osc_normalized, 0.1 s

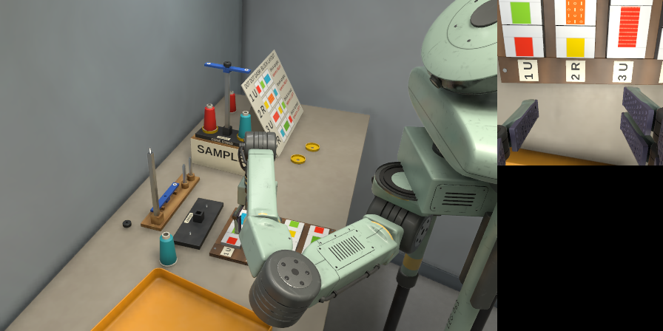R 528 -99 119, 0 0 -100, -97 26 0, 80. Base. Camera 526 753 859, 2 -84 -54, -100 -5 3

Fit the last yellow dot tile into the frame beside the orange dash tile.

[0.003, 0.042, 0.037, 0.000, 0.000, 0.000, -0.61, 0.000, 0.000, 0.000]
